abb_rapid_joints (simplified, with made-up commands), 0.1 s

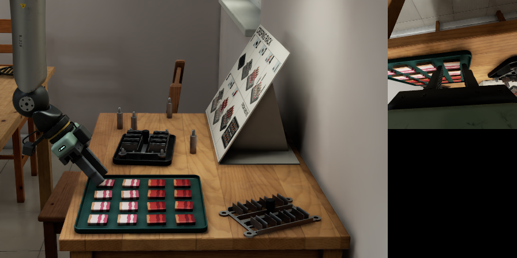R joints 8 37 -2 144 -6 -42 1, 467 -59 30, 64 -5 -77, 7 100 0, 41. Torso joints 581. Base. Camera 600 -1338 564, 6 95 -31, 100 -5 2
MoveAbsJ [8.2,37.1,-1.5,144.3,-6.2,-41.5,0.9], v10, fine, tool0;
g_MoveTo 40.6;
Set_torso [581.5];
Set_base [0.0,0.0,0.0];

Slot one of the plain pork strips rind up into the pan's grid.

MoveAbsJ [8.2,38.6,-1.6,144.1,-6.2,-42.7,0.8], v60, fine, tool0;
Set_base [0.1,0.0,0.0];
